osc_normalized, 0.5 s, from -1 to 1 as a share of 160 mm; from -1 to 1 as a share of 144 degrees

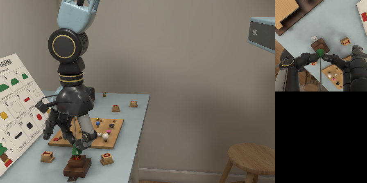R 682 102 883, 1 -1 -100, 76 -65 2, 10, tips 0 -20 158, 30 105 172, 0 14 161, -30 97 175. Base. Camera 482 778 1261, 4 -95 -31, -100 -4 0

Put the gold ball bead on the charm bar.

[0.000, 0.000, 0.000, 0.000, 0.000, 0.000, 0.68, 0.000, -0.042, 0.003, 0.000, 0.082, -0.059, 0.000, 0.059, -0.003, 0.000, 0.124, -0.074, 0.000, 0.000, 0.000]
